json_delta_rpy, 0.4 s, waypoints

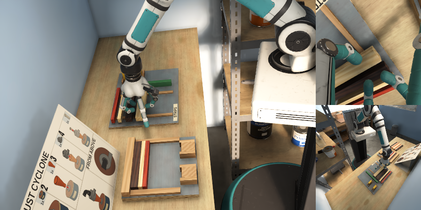R 599 49 73, 2 1 -100, 97 25 3, 43, tips 0 -30 133, 112 -37 130, 17 24 132, -17 24 133, -111 -36 131. Base. Camera 116 982 985, 30 -69 -66, -95 -28 -14

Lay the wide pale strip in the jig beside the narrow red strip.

{"arm": {"position": {"x": 20.6, "y": -50.6, "z": -0.6}, "rotation": {"roll": -0.5, "pitch": 1.1, "yaw": 0.0}, "thumb": {"thumb_x": 0.0, "thumb_y": -0.3, "thumb_z": 0.2}, "index": {"index_x": 1.8, "index_y": -0.6, "index_z": -1.9}, "middle": {"middle_x": 0.0, "middle_y": 0.1, "middle_z": -0.1}, "ring": {"ring_x": 0.4, "ring_y": -0.4, "ring_z": 0.0}, "little": {"little_x": -2.2, "little_y": -0.8, "little_z": -2.2}}, "base": {"forward": 0.0, "left": -0.1, "turn_left": 0.0}}
